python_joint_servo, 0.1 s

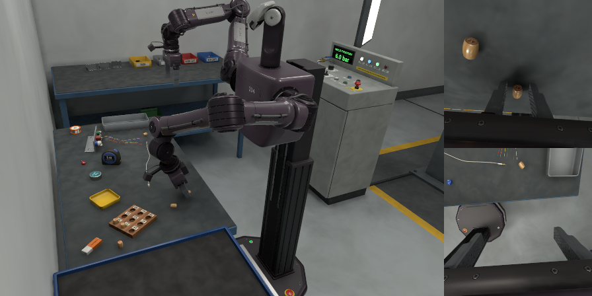R joints 28 143 -16 124 -77 49 109, 283 -432 276, 0 0 -100, 0 -100 0, 110. L joints 104 14 -121 92 -69 35 -17, 400 59 15, -39 1 -92, -3 -100 0, 34. Torso joints 725. Base. Camera 757 1051 775, -39 -78 -48, -90 43 5
right.servo_j([0.481, 2.496, -0.278, 2.169, -1.335, 0.853, 1.909])
right.gripper.move(0.110)
left.servo_j([1.816, 0.242, -2.114, 1.598, -1.200, 0.609, -0.303])
left.gripper.move(0.034)
torso.move(0.725)
base.move(0.000, 0.000, 0.000)

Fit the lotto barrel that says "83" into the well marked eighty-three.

left.servo_j([1.816, 0.242, -2.115, 1.598, -1.200, 0.608, -0.303])
left.gripper.move(0.000)
